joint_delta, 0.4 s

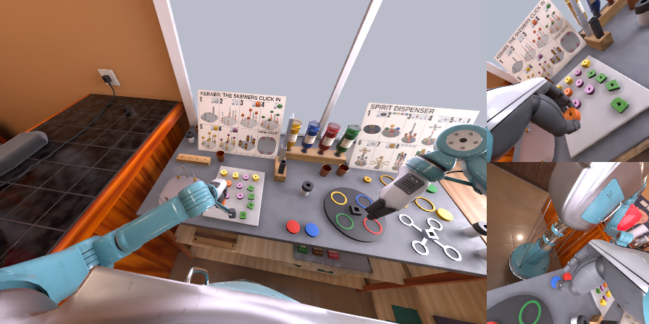R joints 42 59 -35 100 106 -105 -90, 347 -313 202, 0 0 -100, -59 81 0, 10, tips 15 29 124, 16 65 125, 6 44 74. L joints 17 29 -47 124 2 -87 53, 385 134 79, 0 0 -100, -100 0 0, 21, tips 15 -26 124, 22 -62 126, 4 -61 125. Torso joints 427. Base. Head 9 49. Camera 111 11 621, 65 10 -75, 15 -99 0

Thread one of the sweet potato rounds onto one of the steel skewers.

R500500500500500500500501t499500500i499500500m500500499 L461668612591638541492485t502487497i499508497m500503499 E500500
